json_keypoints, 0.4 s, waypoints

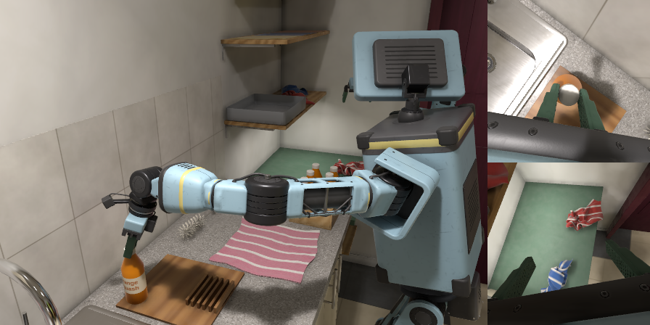R 407 -550 1284, 35 -50 -79, -82 -58 0, 110. L 557 648 1082, 28 20 -94, 58 -81 0, 29. Base. Camera -213 1161 1659, 56 -75 -36, -81 -59 -2
{"right": {"points": [365.1, -490.3, 1379.1, 460.4, -512.8, 1284.1, 354.4, -588.0, 1284.3]}, "left": {"points": [523.1, 623.4, 1194.2, 571.0, 627.6, 1081.5, 542.1, 667.7, 1081.6]}, "base": [0.0, 0.0, 0.000]}

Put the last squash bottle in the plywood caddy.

{"right": {"points": [364.5, -490.3, 1379.3, 460.1, -512.4, 1284.5, 354.2, -587.9, 1284.5]}, "left": {"points": [521.0, 619.4, 1212.2, 560.3, 635.6, 1099.5, 548.6, 651.8, 1099.5]}, "base": [-0.1, 0.0, 0.000]}
